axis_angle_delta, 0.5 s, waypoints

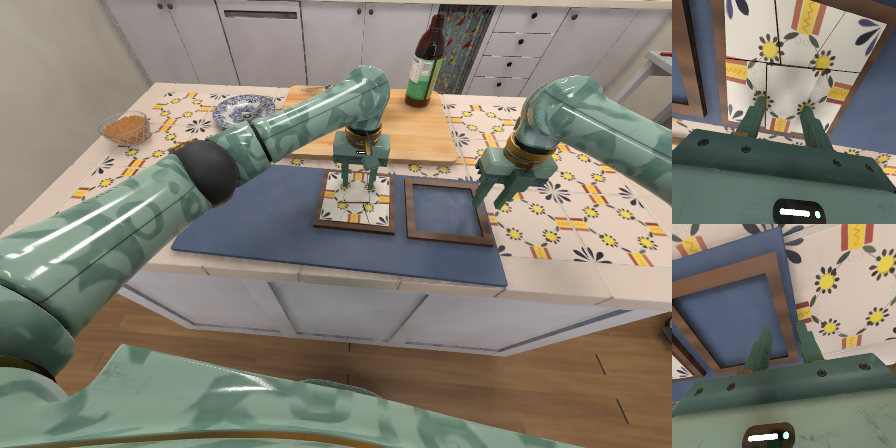R 541 -242 958, 0 0 -100, 6 -100 0, 36. L 564 40 941, 1 0 -100, -5 100 0, 49. Base. Head 11 54. Camera 136 13 1367, 57 11 -81, 18 -98 0

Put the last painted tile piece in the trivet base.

right position: 0.0 -0.2 -2.0
left position: 0.1 0.0 -0.1; rotation: 0.01 0.07 -1.00 0.5; gripper: 6.4
base: 0.0 0.0 0.0
head: -0.1 -0.1
